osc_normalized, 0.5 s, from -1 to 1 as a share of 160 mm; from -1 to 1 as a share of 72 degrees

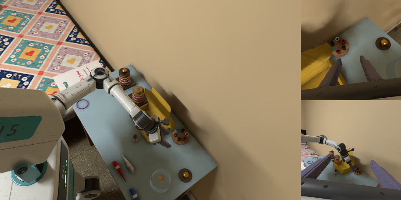R 394 -165 1126, 36 93 -7, 93 -36 0, 128. L 585 181 857, 53 -4 -85, -8 -100 0, 60. Base. Camera 346 -260 1871, 16 56 -81, 98 -18 7

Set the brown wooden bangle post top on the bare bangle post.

[0.000, 0.000, 0.000, 0.000, 0.000, 0.000, -1.00, 0.300, -0.666, -0.160, 0.009, 0.060, -0.003, 0.20, 0.000, 0.000, 0.000]
